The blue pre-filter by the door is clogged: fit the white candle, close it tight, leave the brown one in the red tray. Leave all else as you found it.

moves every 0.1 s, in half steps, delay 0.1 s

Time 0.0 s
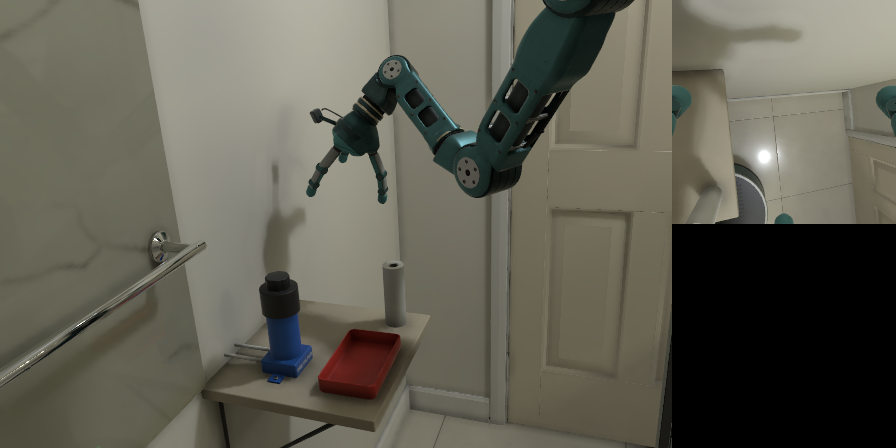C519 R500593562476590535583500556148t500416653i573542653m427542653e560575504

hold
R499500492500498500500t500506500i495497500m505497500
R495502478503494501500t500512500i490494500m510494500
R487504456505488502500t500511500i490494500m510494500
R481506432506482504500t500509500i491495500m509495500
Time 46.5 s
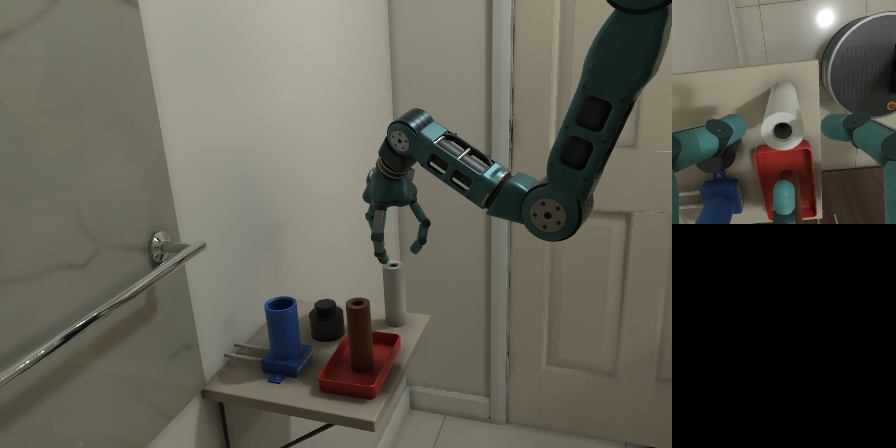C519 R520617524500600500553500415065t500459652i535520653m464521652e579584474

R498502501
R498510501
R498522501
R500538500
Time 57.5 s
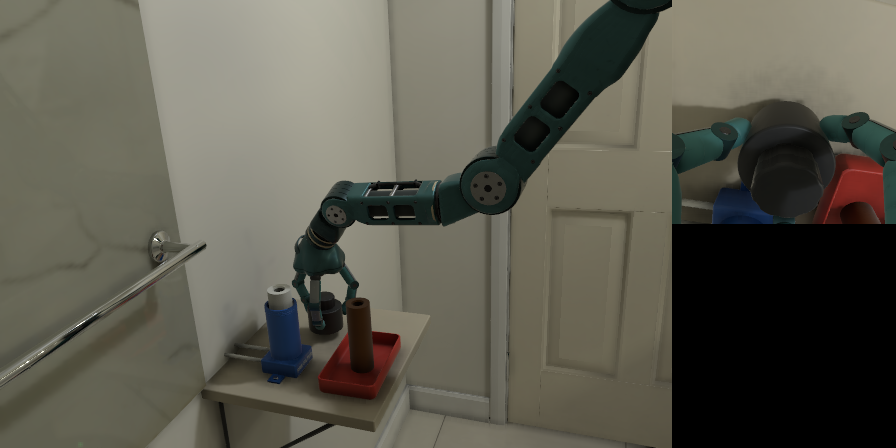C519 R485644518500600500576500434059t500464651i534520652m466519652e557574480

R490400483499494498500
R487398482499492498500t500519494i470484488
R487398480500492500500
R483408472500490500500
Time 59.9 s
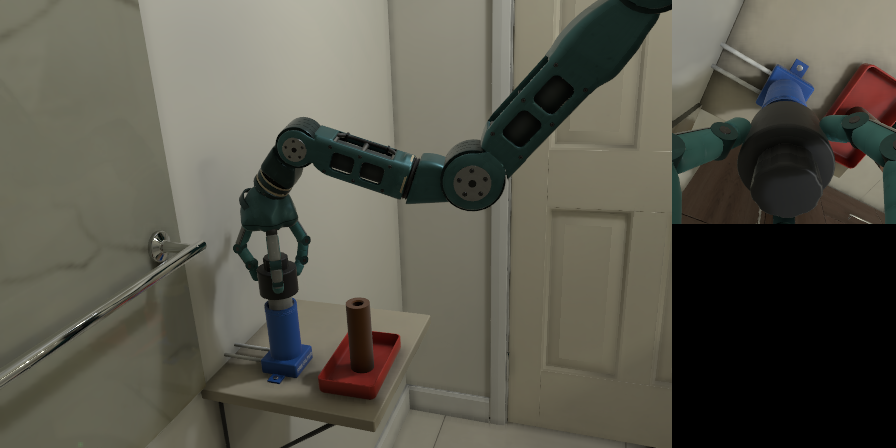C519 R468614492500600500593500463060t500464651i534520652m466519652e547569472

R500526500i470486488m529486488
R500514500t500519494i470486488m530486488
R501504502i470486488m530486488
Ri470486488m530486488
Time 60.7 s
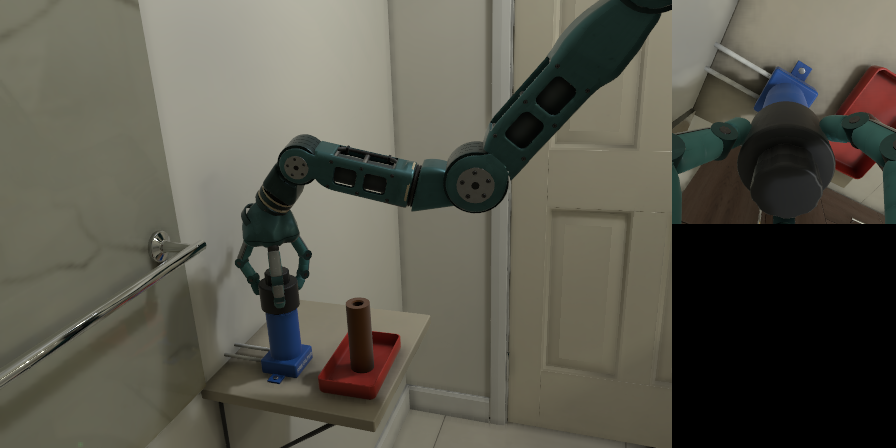C519 R468619492500600500593500463060t500464651i534520652m466519652e548569472

R501504502500558500500i470487488m530487488
R501504502500582500500t500519494i470487488m530487488
R501504502500592500500i469487488m531487487
R501504502500598500500i469487488m531487487
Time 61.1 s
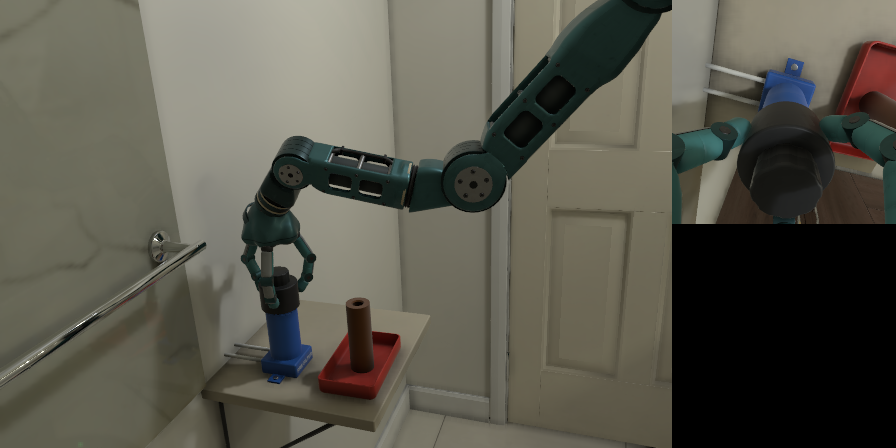C519 R468619492500600500575500434060t500464651i534519652m466519652e546568470

R501504502499600498500i469487488m531487488
R500504500499600498500i469487488m531487488
R500506500502598499500i469487488m530487488
R500506500502584499500i469487488m530487488
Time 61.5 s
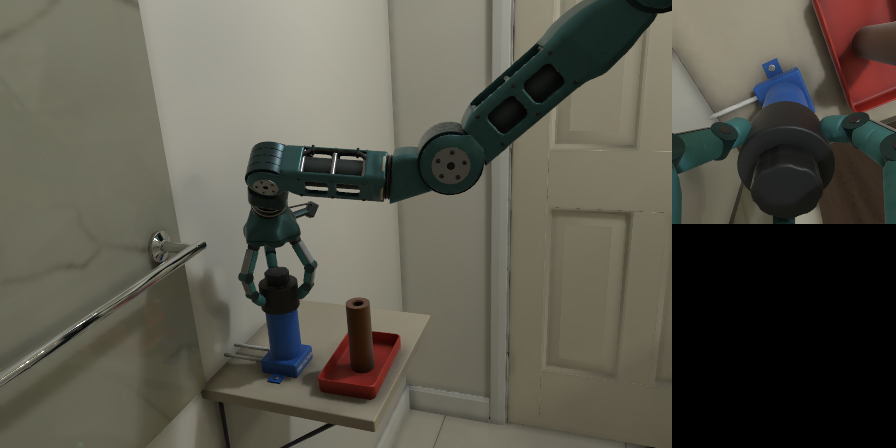C519 R468619492500600499515499401060t500464651i534520652m466519652e536559468

R500504500500566500500t500518494i470488488m530487488
R500504500500538500500i470488488m530488488
Ri469487488m530487488
R500504500500504500500i469487487m531487487
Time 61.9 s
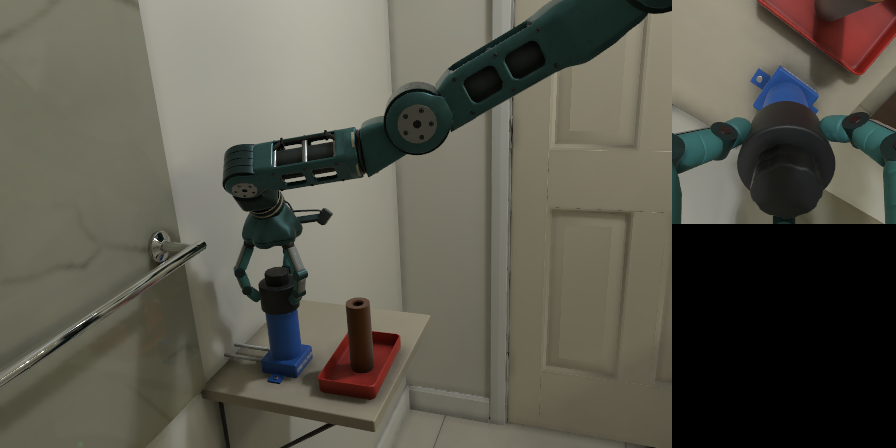C519 R468619492500600500470500405060t500464651i534520652m466519652e526545468

Rt500519494i469487487m531487487
Ri469487487m531487487
Rt500514496i476490492m524490492
R500504500499498498500t500505499i491496498m509496498
Rt500499500i500500501m499500500
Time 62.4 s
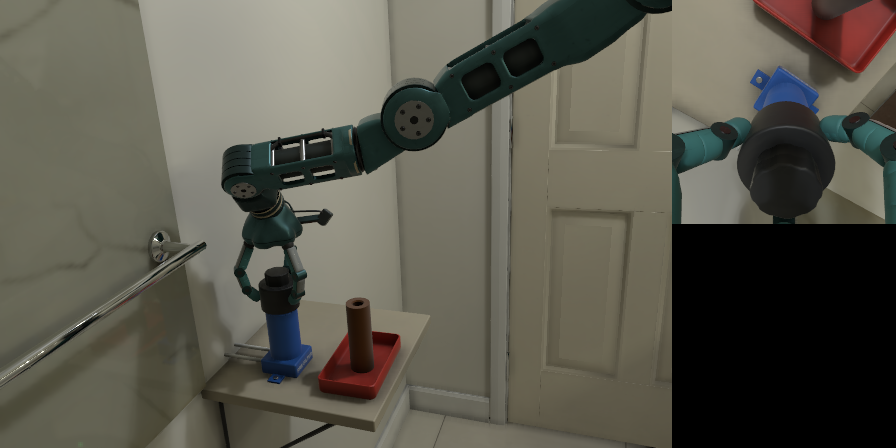C519 R468619492500600501468500405060t500464651i534520651m466519652e526544468

R500504500500498500500t500499500i501500500
R500504500500496500500t500498500i501501500m499501500
R499504498498488501500t500498500i501501500m498501500
R497502499494474501500t500496500i503502500m497502500
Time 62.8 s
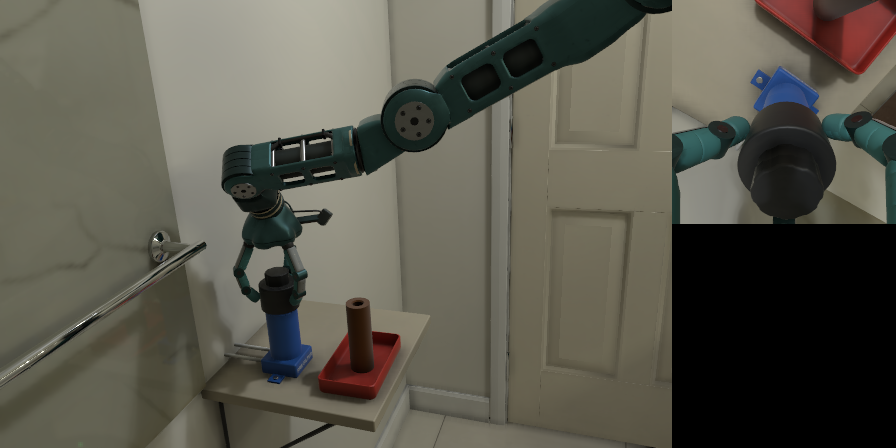C519 R468620493500600500470500405064t500462651i536521652m464521652e526544468

R499504498489444500500
R498502501485416500500i501501500
R502502504482400499500t500498500
R500500504482394495500
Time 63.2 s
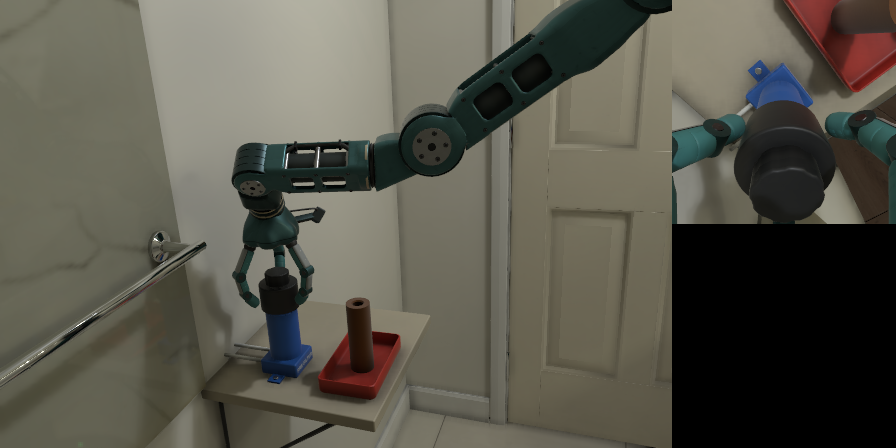C519 R468620492501600493506493400070t500458651i538522652m462522652e533555469

R497504503483392492500t500498501i501500501
R495504502486394489500t500498501
R495504502489408490500
R496500500493426490500
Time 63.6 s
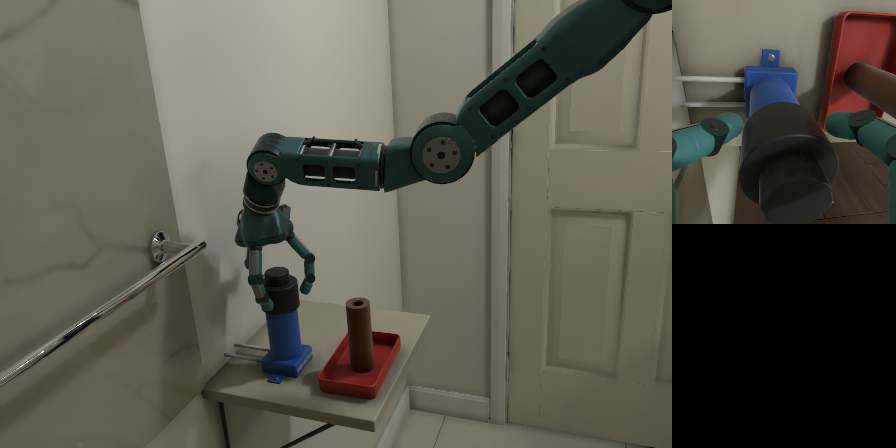C519 R468621492515598487571480433073t500456652i539522653m462522652e536557474

R500500500498456495500
R500500500499482498500
hold
hold
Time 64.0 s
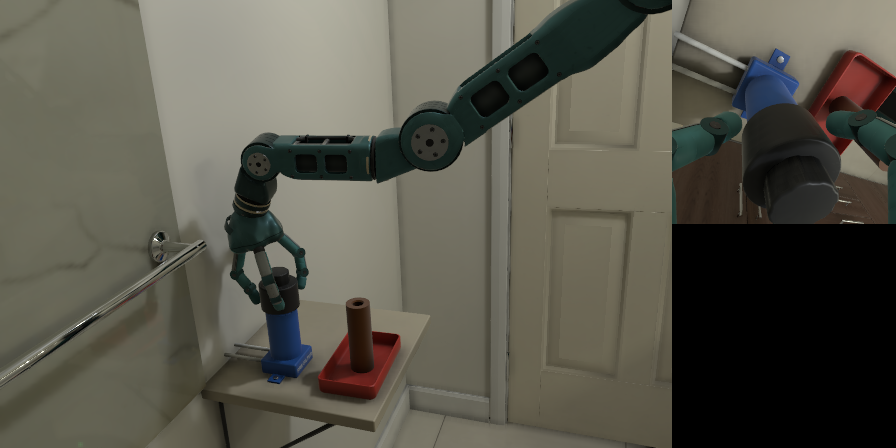C519 R467621492524597491589474463073t500455652i539523653m462522652e533554476

R500500500500502500500t500502500i498499499m501499500
Rt500505500i495497499m504498500
R502500499500502500500i495497500
R502498499500508500500t500505500m504498500
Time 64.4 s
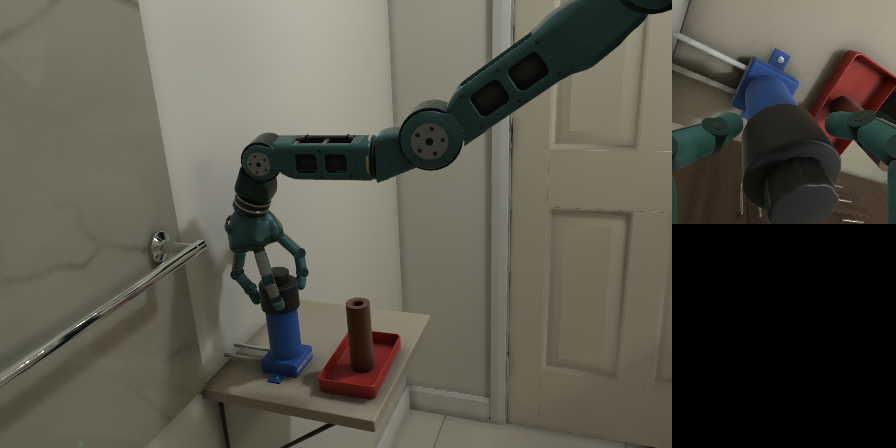C519 R467621492524597490589474462070t500457652i537522652m462522652e533553476

R501500502500536500500t500501500i499500500m500500501
R501500502500568500500t500512497i485491495m515491496
R503500503500594500500t500524492i470482487m530483488
R505500502500610500500t500533486i460477478m540477478
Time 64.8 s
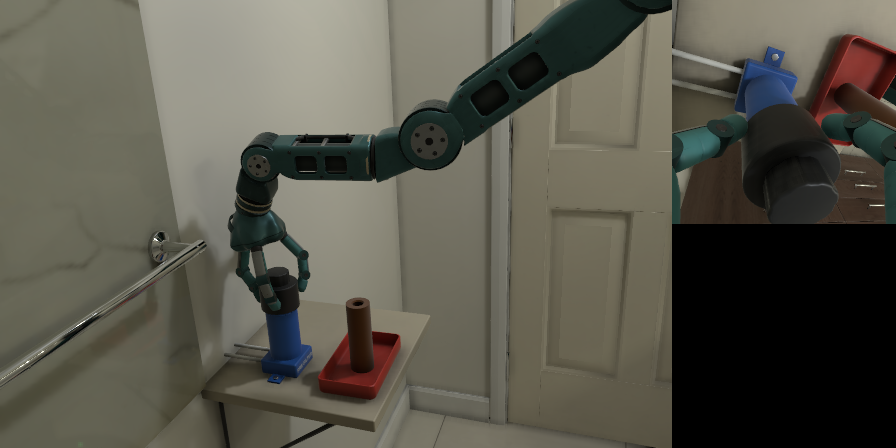C519 R467621492521597485577474442064t500460652i535520652m465520652e533553476

R505500502500618500500t500531487i462478479m538478479
R504498500500620500500t500529489i463479481m537479481
R505498498500620500500t500527489i465480482m535480482
R504498498498618501500t500527490i465480483m535480483
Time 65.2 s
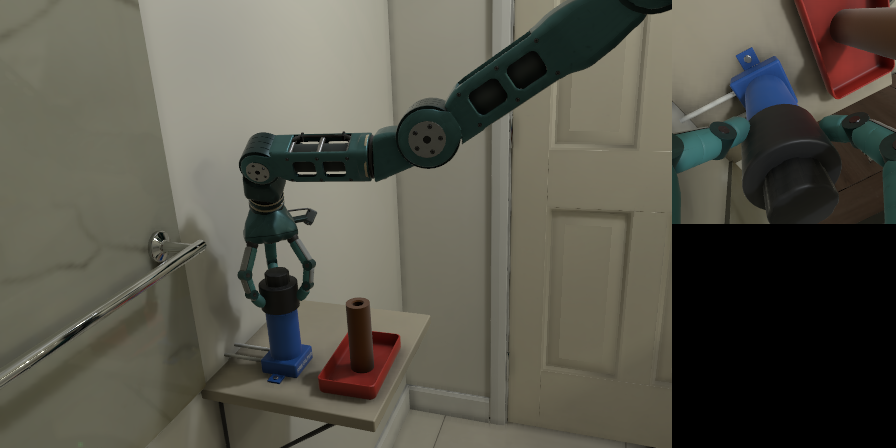C519 R468621493503597475511475404061t500462651i534520652m466520652e532552476

R503498497498620501500t500526490
R503498497498620501500m534481483
R502498495498620501500
R500498496498618501500
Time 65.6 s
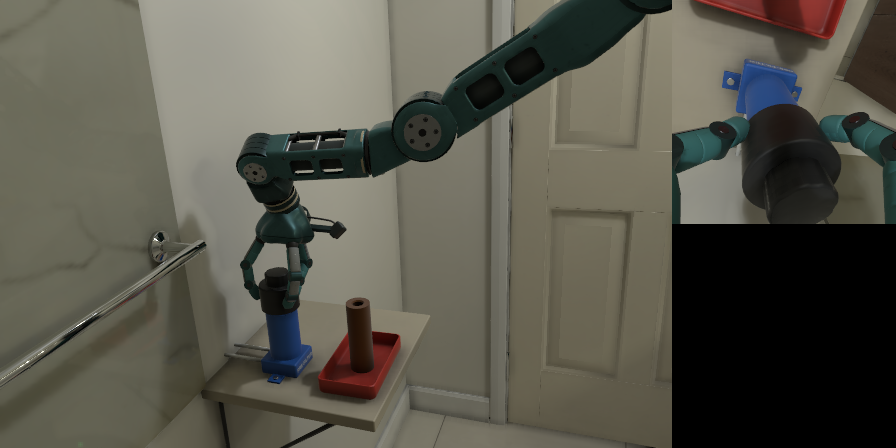C519 R468621492483597481435474428061t500462651i534520652m466520652e530550476

R500498496498618501500
R498498495498620501500
R498498495498620501500
R496498495501618502500
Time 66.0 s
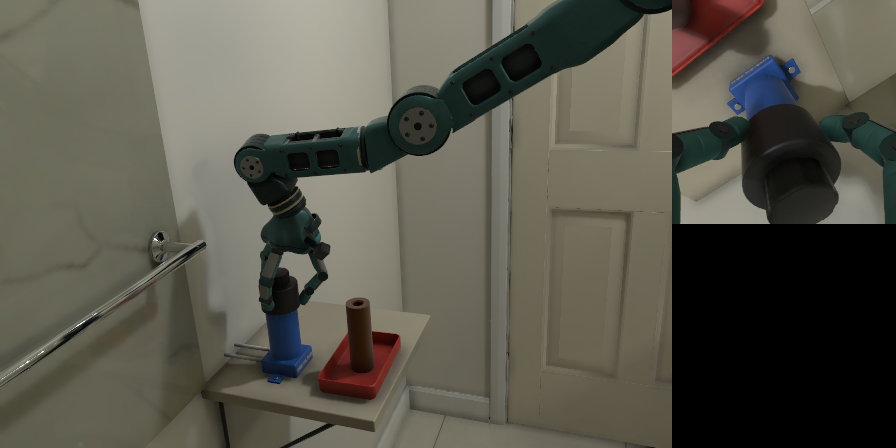C519 R469622492475597501403475502061t500462651i534520652m466520652e529547477

R495498498501620502500
R495498498501620502500
R495500498499620503500
R494500501499616503500
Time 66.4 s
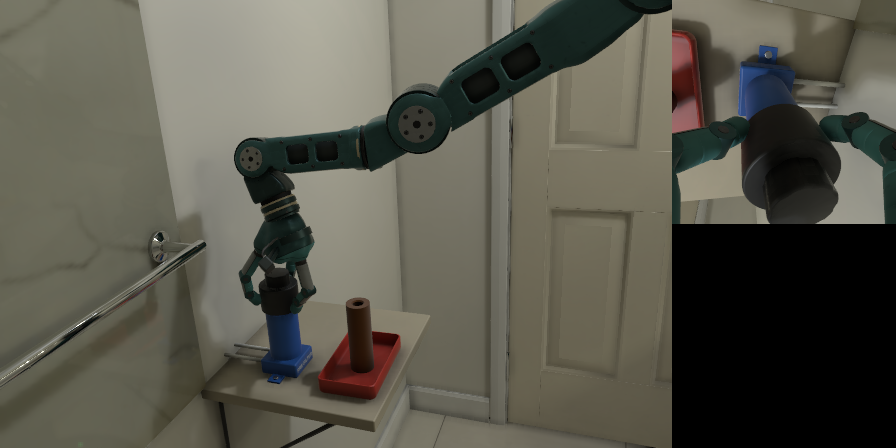C519 R468622491484597520437474574061t500462651i534520652m466520652e529547477

R496498500501600502500
R496498502500578500500
R498498501500546500500
hold
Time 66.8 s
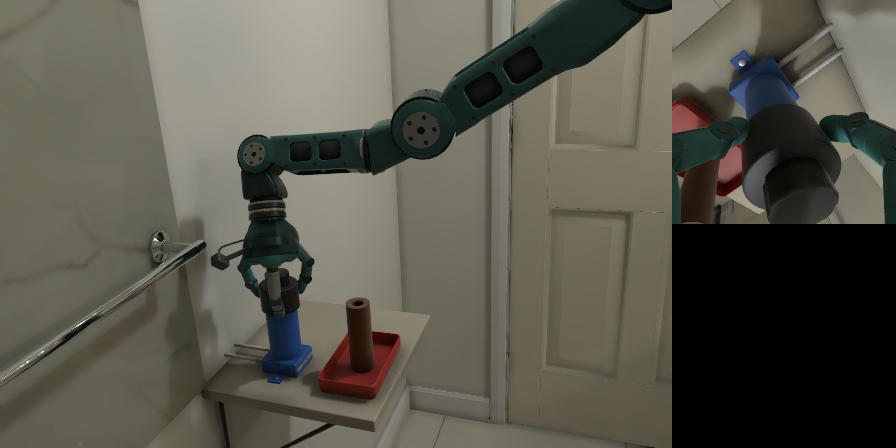C519 R468622491501597525501475597061t500462651i534520652m466520652e531550478

hold
hold
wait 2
R501496502t500526491i465481484m535481483
hold
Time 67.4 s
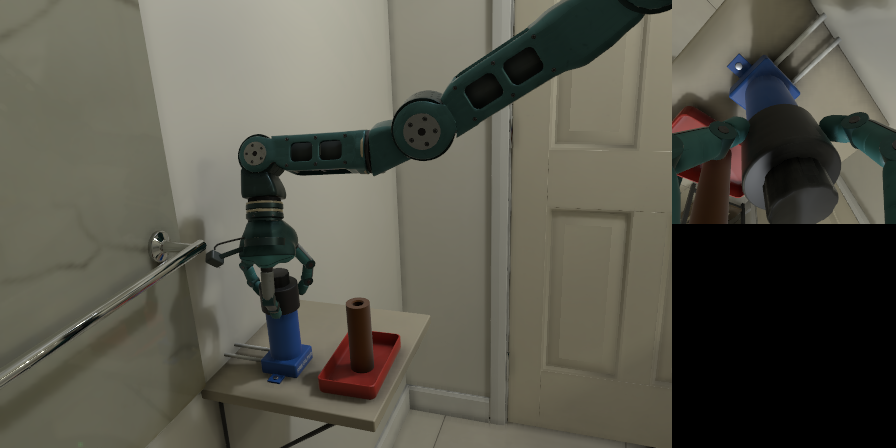C519 R468622491502597525508475596061t500462651i534520652m466520652e531550478

hold
Rt500514496i481490494m519490494
R501496502503498501500t500500499i499500500m501500500
Rt500499500i501500500m499500500
R501498502500494500500t500499500i501501500m499501500
R501498502500486500500t500499500i501501500m499501500
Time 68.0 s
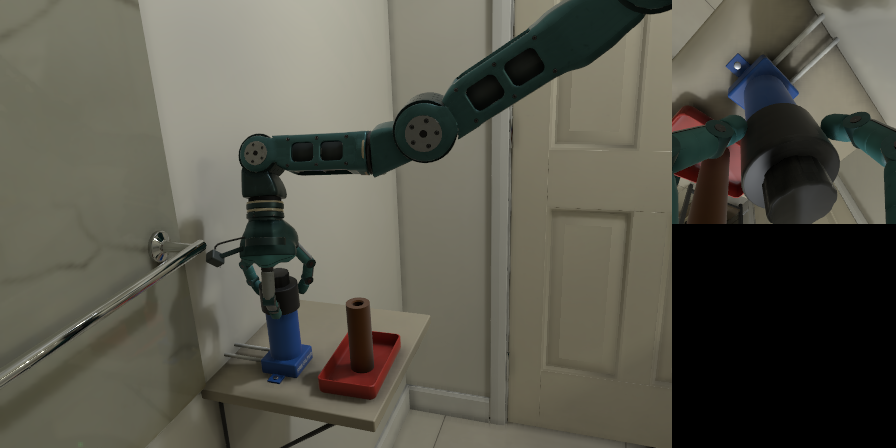C519 R468621491502597526508474596065t500459652i536521652m464521652e532551477

R503500501500472500500t500499500i502501500m498501500
R504500500502440499500t500498500i503502500m497502500
R505500502501408497500i502501500m498501500
R505500502499390498500
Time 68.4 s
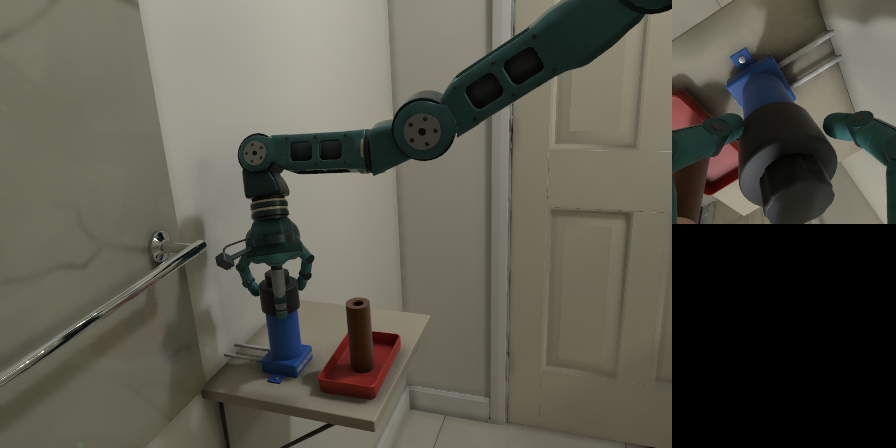C519 R468621492493596526478474594070t500457652i538522652m462522652e531550478

R505500502499386498500
R503500503500386500500
R503500501500386500500
R503500501500386500500i501501500
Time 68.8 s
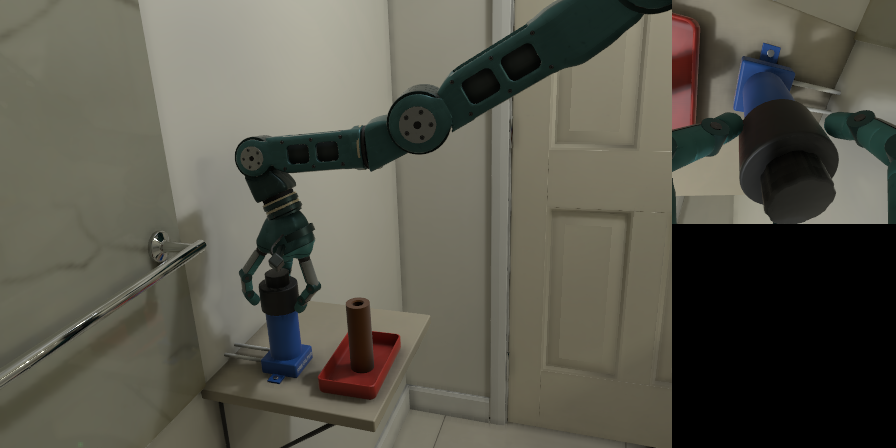C519 R468621492477596513417474549071t500456652i538522652m462522652e529548478

R501500502502386499500
R499500503502388499500t500499500
R499500503500386500500m499501500
R499500503499386498500
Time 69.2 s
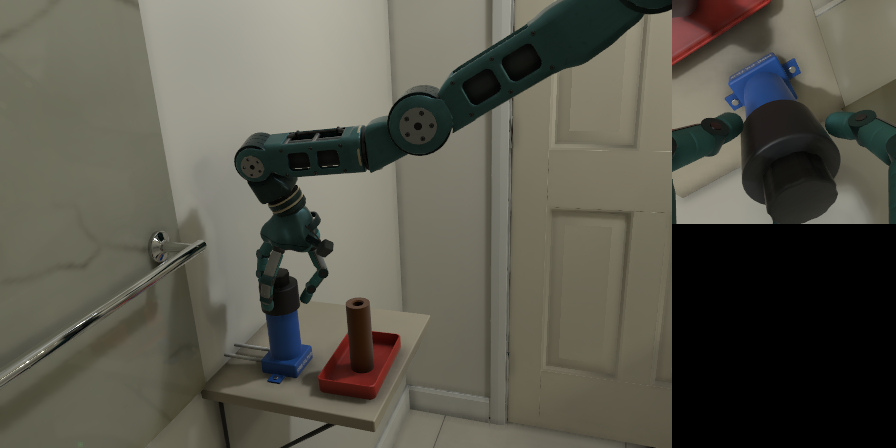C519 R468621493475596493407474474072t500456652i539522652m462522652e529548477

R499500503502388499500
R496498502502388499500
R496500502500388500500
R494498501500386500500
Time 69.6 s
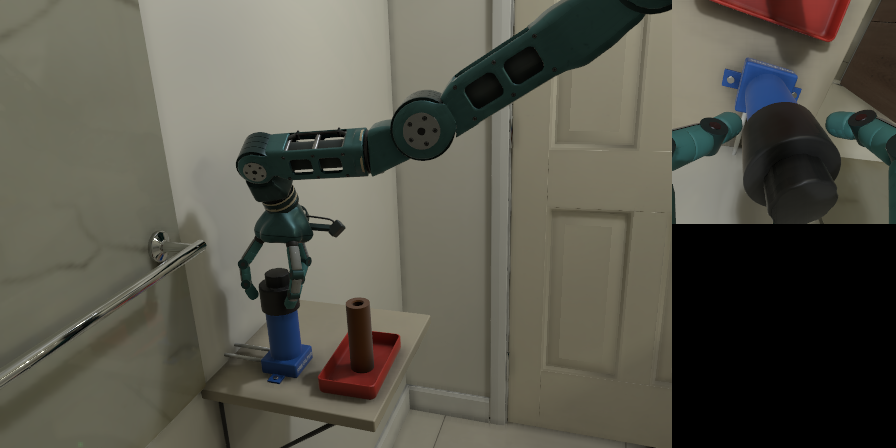C519 R468621493488597477455474415073t500455652i539522652m461523652e530550476

R497500499500386500500
R497500499500388500500
R497502499500388500500
R496500500501388502500
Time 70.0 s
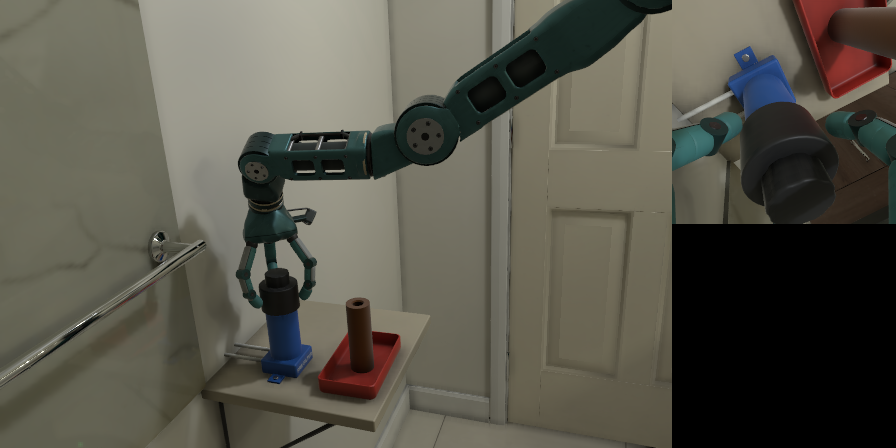C519 R468621493509596475530473409073t500455652i539522652m461523652e532552476

R497500497501390502500
R499500498501404502500
R499500498500426500500
R500500500500458500500
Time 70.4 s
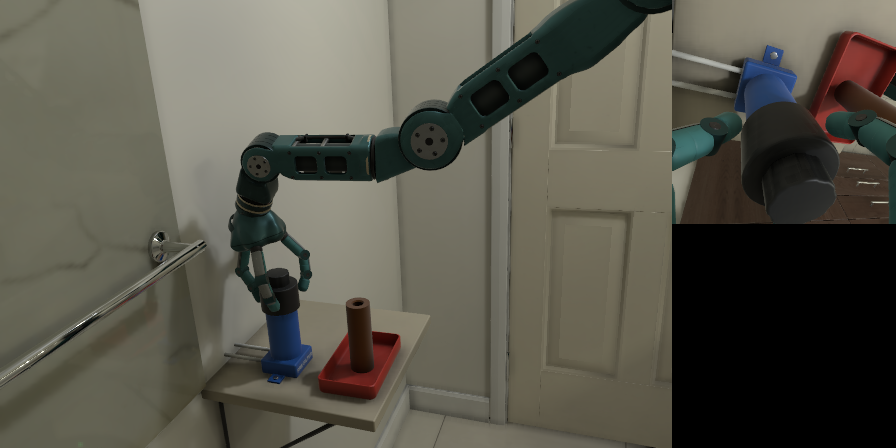C519 R468621492522597487584474452073t500455652i539522652m461523652e533553476

R498498501500484500500
R501500502
hold
hold
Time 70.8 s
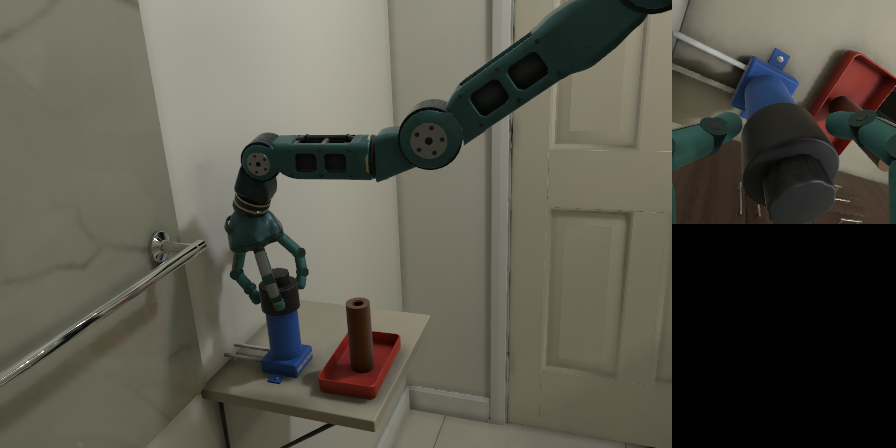C519 R467621492524597490589474463073t500455652i539522652m461523652e533553476

hold
R501500497
R501502497
hold
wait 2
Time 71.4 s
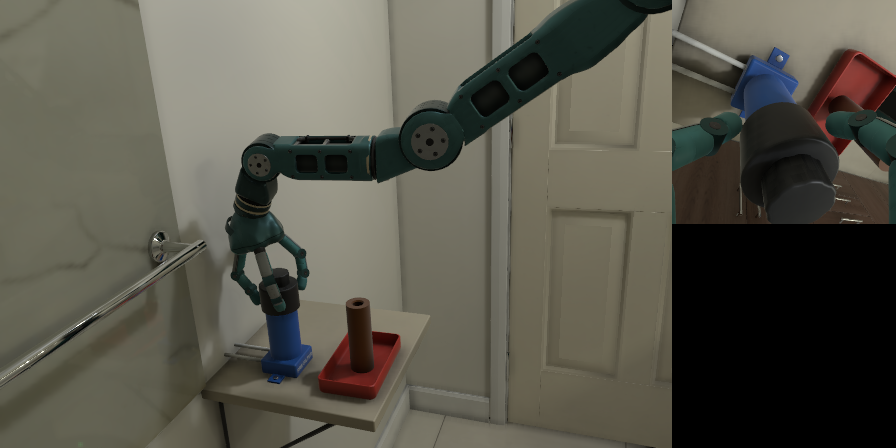C519 R468621492524597490589474463073t500455652i539522652m461523652e533554476

Rt500504500i496498500m504498500
R500500500500502500500
Ri496498500m504498500
R500500500500508500500t500504500i496498500m504498500
R501500502500536500500t500505500i493496499m507496499
R501500502500568500500t500517495i478487492m522487492
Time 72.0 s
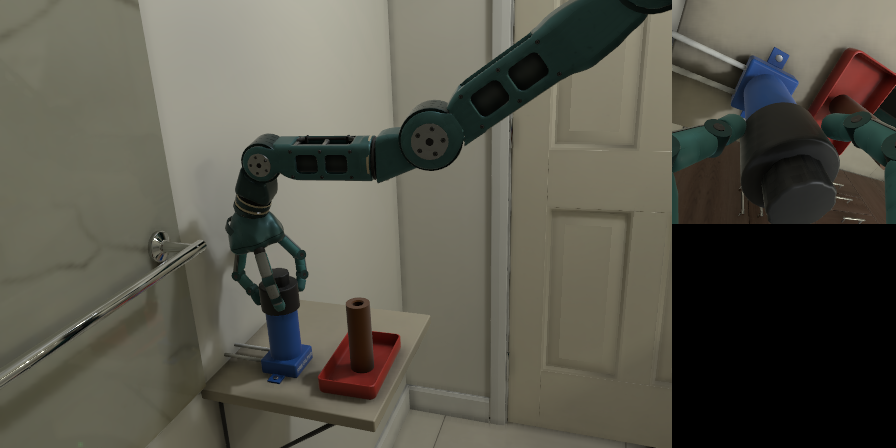C519 R468621492524597489588474460066t500459652i536521652m464521652e533554476

R503500503500594500500t500529490i464479483m535480483
R503500503500610500500t500532487i461477478m539478478
R504498500500618500500t500530488i462478480m538478480
R504498500500620500500t500528489i464479481m536479481
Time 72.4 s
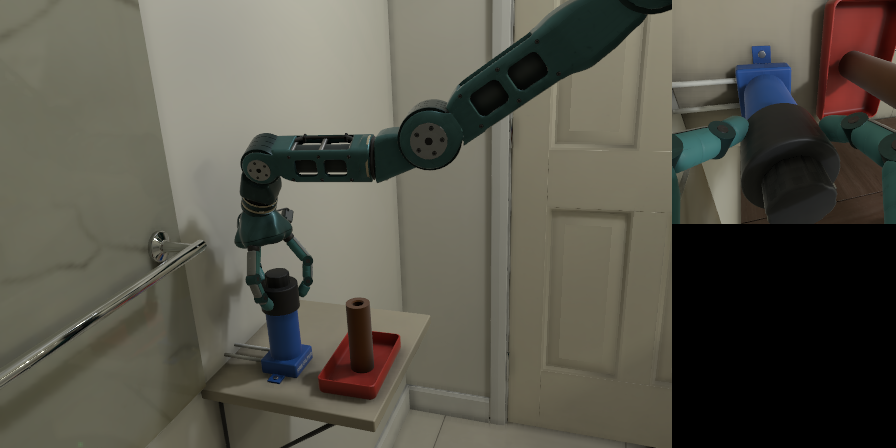C519 R468622492513597478549474417061t500462651i533519652m466519652e533553476

R504498498500620500500t500527490i465480482m535480482
R504498498498620501500t500526490i466480483m534481483
R503498497498620501500t500526491m533481484
R501498497498618501500t500525491i467481484
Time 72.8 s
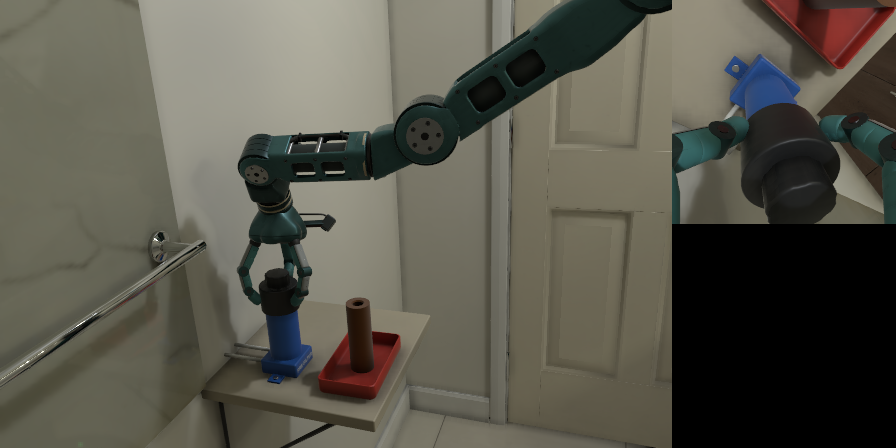C519 R468622492492597476470474408060t500462651i534519652m467519652e531551476

R500498496498618501500
R500498496498620501500
R498498496498620501500
R498498496498620501500
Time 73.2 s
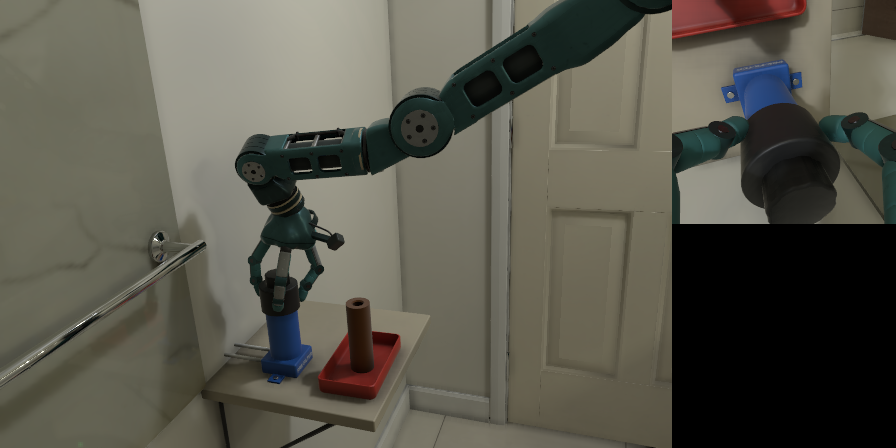C519 R468622492476597490411474462061t500462651i534519652m467519652e529548476

R496498495499620503500
R497498497499620503500m532482485
R495498498499620503500
R495498498499620503500
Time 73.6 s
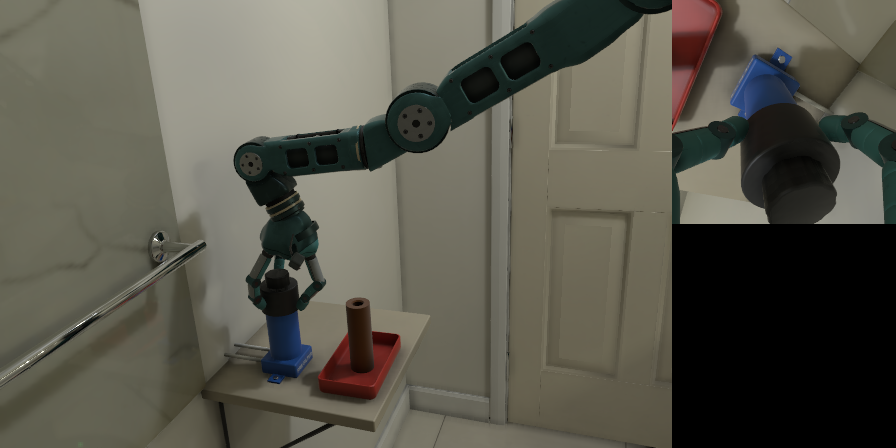C519 R468622492477597511413474542061t500462651i534519652m466519652e529547477

R493498499501618502500
R494498501501616502500
R494498501501600502500
R496498502501580502500
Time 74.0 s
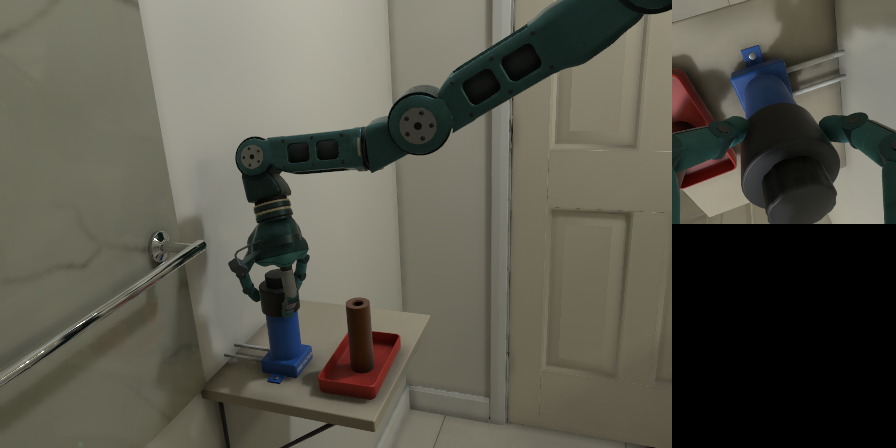C519 R468622491493597525472474593061t500462651i533519652m466519652e530548478

R496498502501546502500
hold
hold
hold
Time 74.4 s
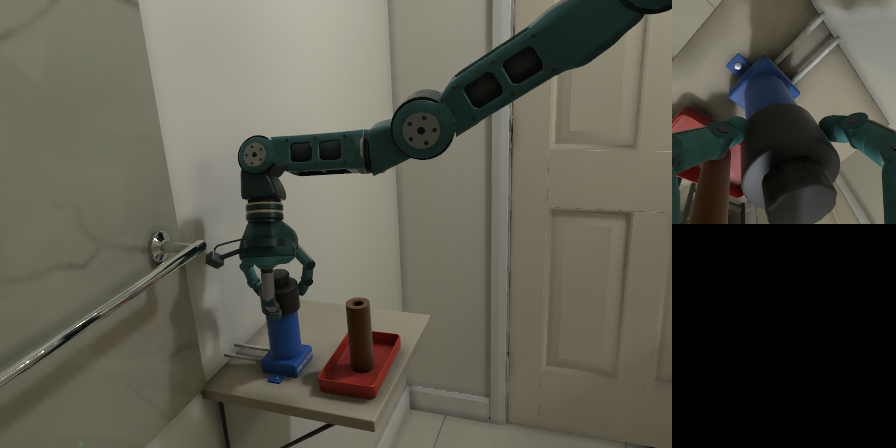C519 R468622491503597525509474596061t500462651i533519652m466519652e531550478

Rt500513497i482490495m517490495
Rt500499500i499500500m501500500
R501498502500496500500i501500500m499500500
R501498502500494500500t500499500i501501500m499501500
R500500500502486499500t500499500i501501500m499501500
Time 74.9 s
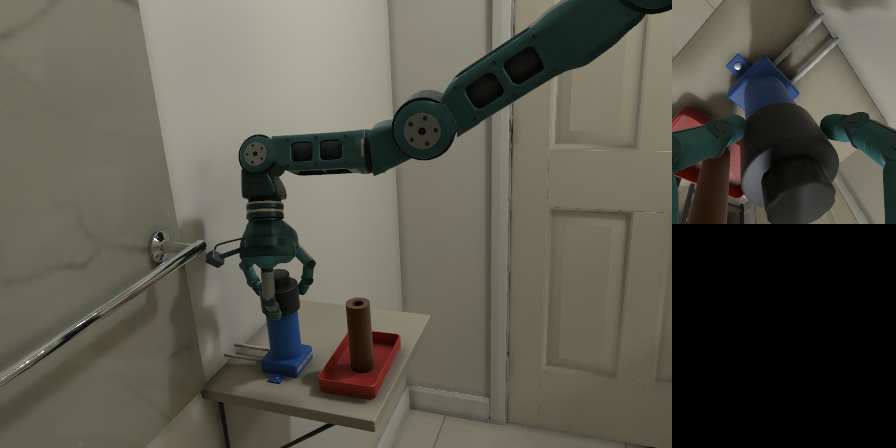C519 R468622492502597525508475596065t500459652i535520653m464521652e531550478

R502500499502470499500t500498500i502501500m498501500
R504500500500438500500t500497500i503502500m498501500
R505500502500406500500
R505500502500390500500t500499500
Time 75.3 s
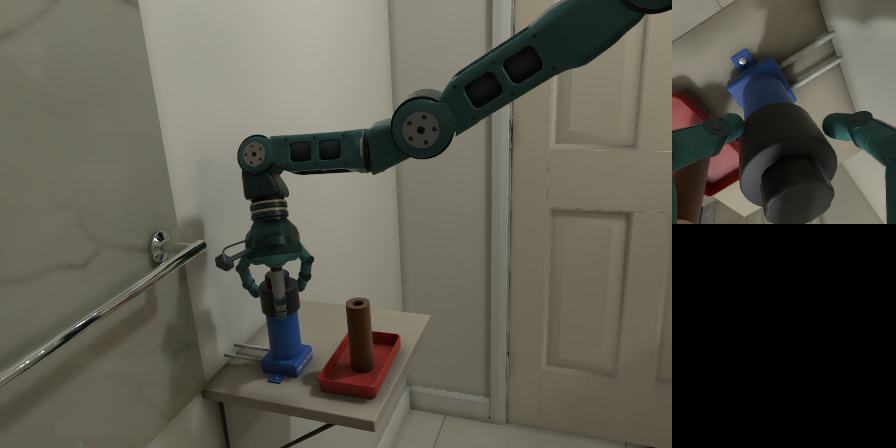C519 R468622492493597525478474594070t500456652i537521652m462522652e531549478

R503500503501386497500m499501500
R503500503501386497500i501501500
R503500501500388500500
R503500501500388500500
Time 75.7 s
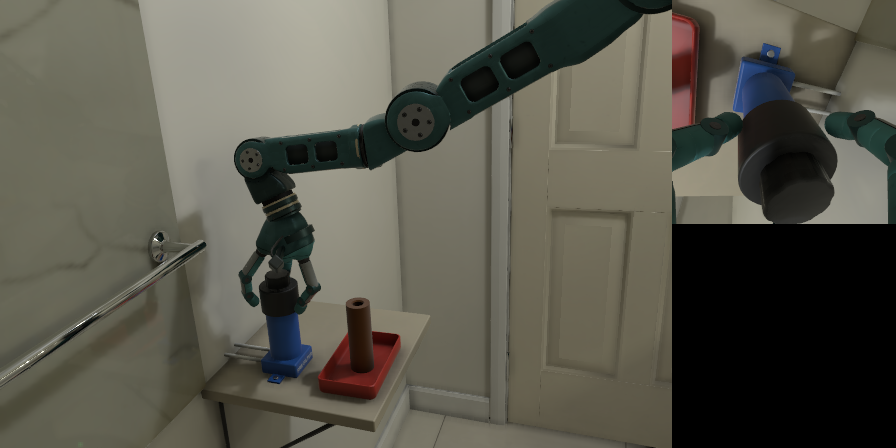C519 R468622492477597513416474548072t500456652i538522652m461522652e529547478

R501500502500388500500t500499500
R499498503502386499500
R499500503502386499500
R499500503502388499500
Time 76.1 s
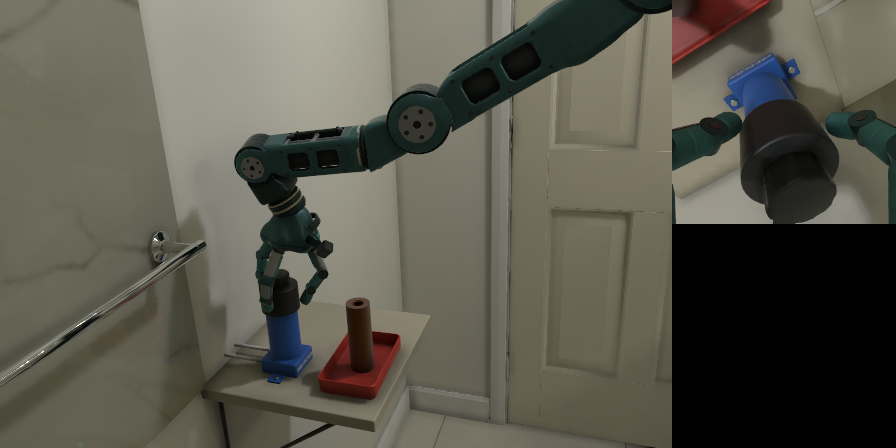C519 R468622492474596493407473473073t500455652i539522652m461522652e529547477

R499500503499388498500t500500501
R498500501500386500500
R496500502502386499500
R496502502502388499500
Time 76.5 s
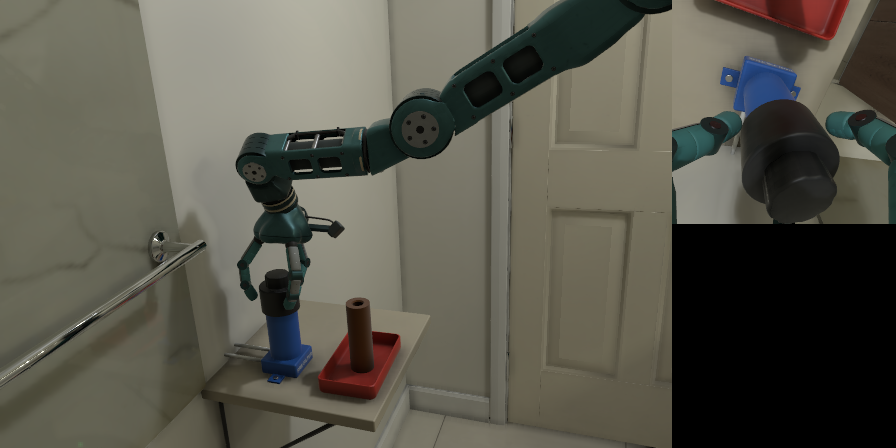C519 R468622493488596477455474415073t500455653i539522652m461522652e530549476

R496500500500388500500
R497500499500388500500
R497500499501388502500
R497500497501386502500
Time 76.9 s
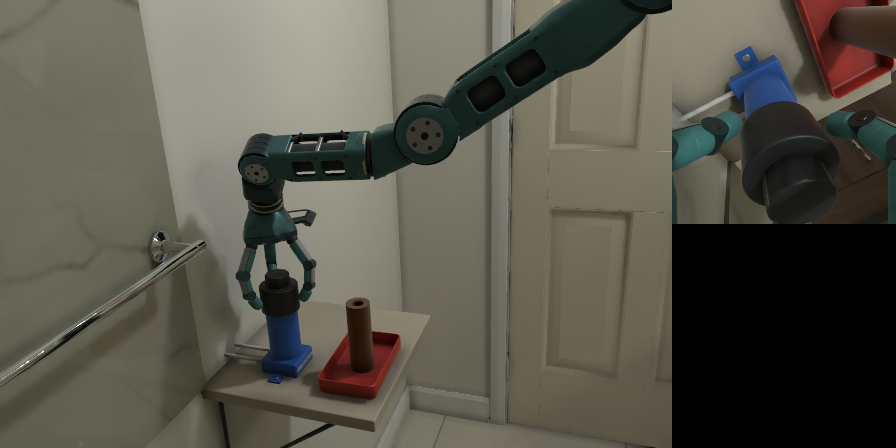C519 R468622492509596475530474408073t500455653i539522652m461522652e531551476

R497500497500390500500
R497500499500406500500
R497498499500426500500
R500500500501456502500
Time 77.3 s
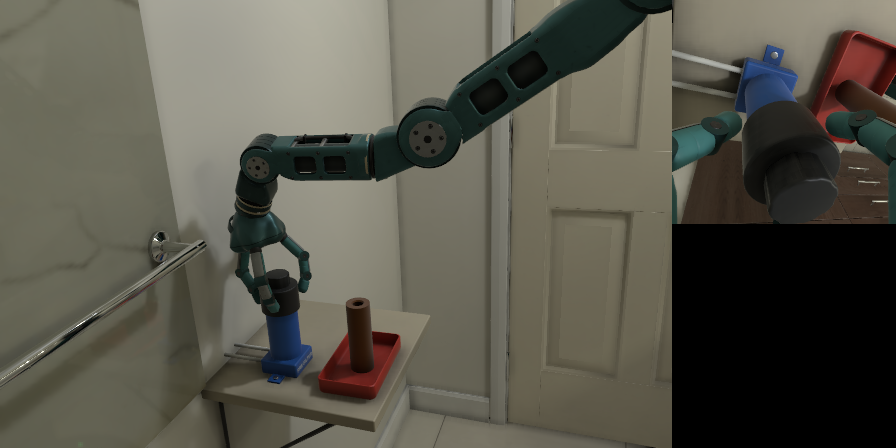C519 R467622492523597487583474451073t500455653i539522652m461522652e532553476

hold
R503502501500498500500
hold
hold
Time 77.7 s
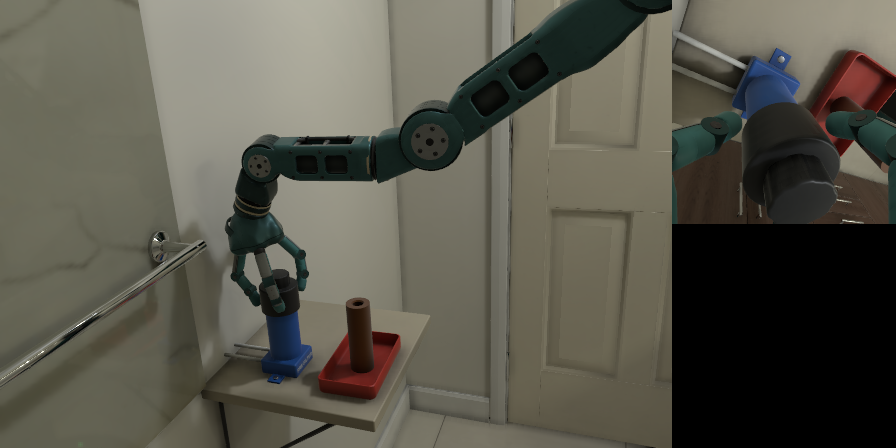C519 R467622492524597490589474463073t500455653i539522652m461522652e533554476

Rt500503500i498499500m502499500
R500498500500502500500t500505500i496498500m504498500
R500498500500504500500t500506500
R502500499500508500500t500506500i496498500m504497500
R503500501500534500500t500502500i499499500m501499500
R503500501499566498500t500513496i484491495m516491495
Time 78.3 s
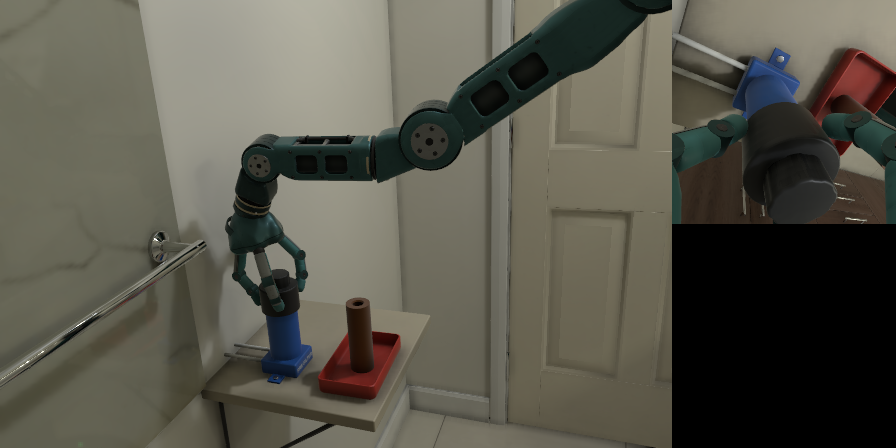C519 R467622492523597489588474460065t500460653i536521652m464521653e533554476

R503502503499596498500t500525491i470482487m530482487
R505500502500612500500t500530488i464479482m536479482
R505500502500618500500t500527489i466481484m534481484
R504500500500620500500t500525491i469482486m531482486
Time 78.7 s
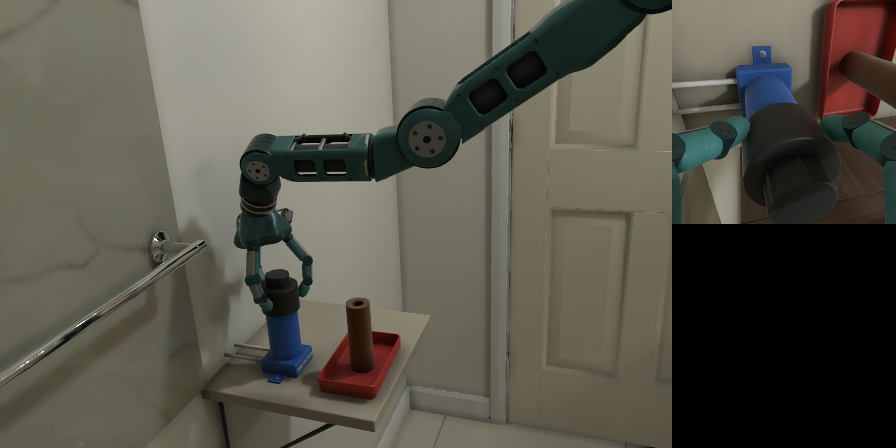C519 R468622493513597478549474417061t500462652i534520652m466520652e533553476

R505500498500620500500t500523492i471483487m529483487
R505498496500618500500t500522492i472484488m528484488
R503498497499618498500t500521493i472484489
R502500495497620499500i473484489m528484489
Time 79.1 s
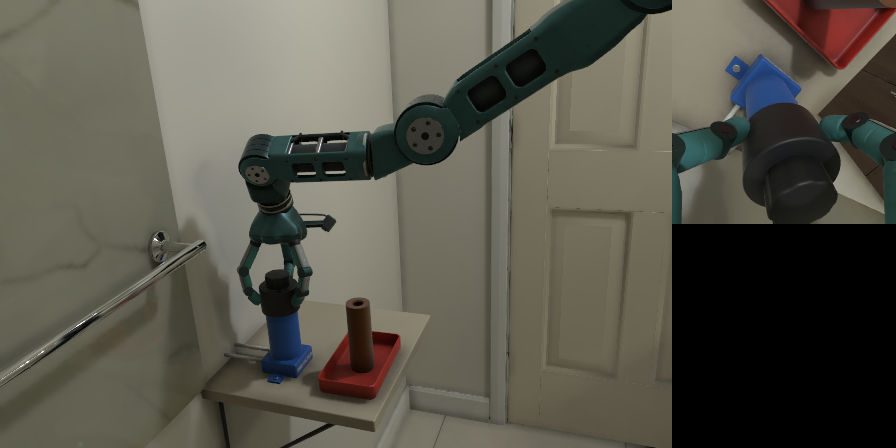C519 R468622493492597476470474408061t500463652i534520652m466520652e531551476

R502500495498620501500
R500498496500618500500
R498498495500620500500
R498500495498620501500
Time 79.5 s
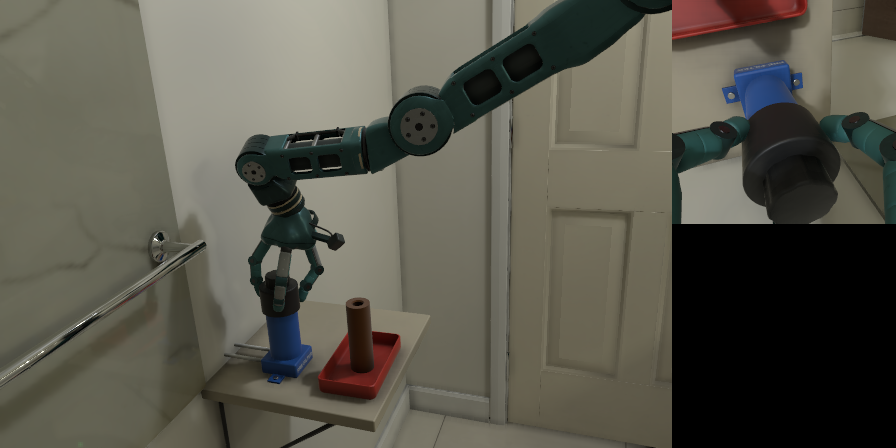C519 R469622492477597490411475462061t500462652i534520652m466520652e529547477

R496498495499620503500
R496498495499620503500
R494500496499620503500
R493498499499620503500
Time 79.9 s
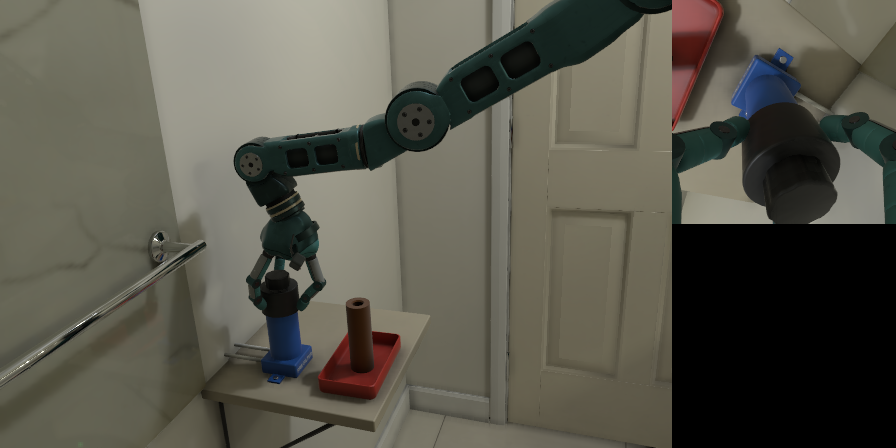C519 R469622492477597512413474541061t500462652i534520652m466520652e529547477

R493498499498618501500
R494500501500616500500
R494498501501602502500
R495498502501578502500
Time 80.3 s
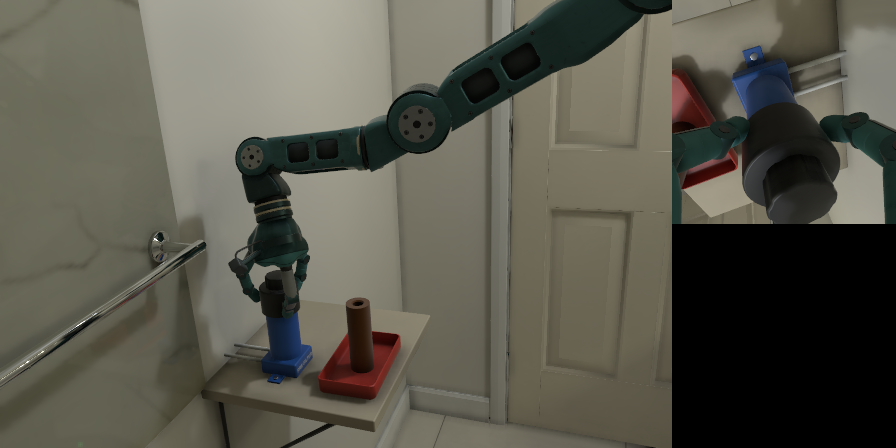C519 R468622491494597524472475593061t500462652i534520652m466520652e529547478

R496498502499544503500
R498498501501518502500
hold
hold
